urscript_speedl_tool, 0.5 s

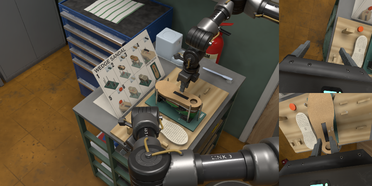R 206 888 833, -7 100 4, 62 1 78, 25. L -36 929 559, -31 92 24, 62 0 78, 98. Base. Camera 1096, 0 74 67, 100 0 0

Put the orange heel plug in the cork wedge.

speedl(in_tool([0.001, 0.001, -0.004, 0.00, 0.00, 0.00]), a=5) # right
rq_move(197) # right
speedl(in_tool([0.000, 0.000, 0.000, 0.00, 0.00, 0.00]), a=5) # left
rq_move(28) # left
set_base([0.000, 0.000, 0.000])
